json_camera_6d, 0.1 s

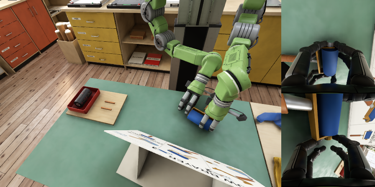R 213 79 688, -44 88 19, -49 -6 -87, 18, tips 18 -17 147, 18 17 147, -18 14 146, -18 -14 146. L 306 131 623, 8 68 73, -70 56 -44, 15, tips 18 22 146, 18 -9 146, -18 -39 146, -18 36 146. Base. Camera 603, -8 -68 -73
{"right": {"position": [0.213, 0.079, 0.688], "rotation": [0.754, 0.469, -0.460, -0.492, -0.060, -0.868], "gripper": 0.018, "thumb": [0.018, -0.017, 0.147], "index": [0.018, 0.017, 0.147], "middle": [-0.018, 0.014, 0.146], "ring": [-0.018, -0.014, 0.146]}, "left": {"position": [0.306, 0.131, 0.623], "rotation": [0.709, 0.479, -0.518, -0.701, 0.558, -0.444], "gripper": 0.015, "thumb": [0.018, 0.022, 0.146], "index": [0.018, -0.009, 0.146], "middle": [-0.018, -0.039, 0.146], "ring": [-0.018, 0.036, 0.146]}, "base": [0.000, 0.000, 0.000]}

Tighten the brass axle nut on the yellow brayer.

{"right": {"position": [0.212, 0.080, 0.688], "rotation": [0.759, 0.463, -0.457, -0.570, 0.135, -0.810], "gripper": 0.000, "thumb": [0.018, -0.003, 0.141], "index": [0.018, 0.000, 0.139], "middle": [-0.018, -0.001, 0.139], "ring": [-0.018, 0.001, 0.139]}, "left": {"position": [0.306, 0.132, 0.624], "rotation": [0.708, 0.480, -0.518, -0.702, 0.559, -0.441], "gripper": 0.000, "thumb": [0.018, 0.009, 0.142], "index": [0.019, 0.011, 0.136], "middle": [-0.017, -0.020, 0.143], "ring": [-0.017, 0.015, 0.142]}, "base": [0.000, 0.000, 0.000]}
